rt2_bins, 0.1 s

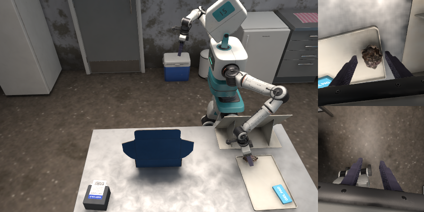R 346 -240 335, 14 -3 -99, -26 -97 0, 50. L -42 583 33, -41 2 -91, -5 -100 0, 81. Base. Camera 521 1534 1333, 0 -75 -66, -100 1 -2

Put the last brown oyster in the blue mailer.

0 128 128 128 128 128 128 156 128 134 128 128 128 128 94 128 128 128
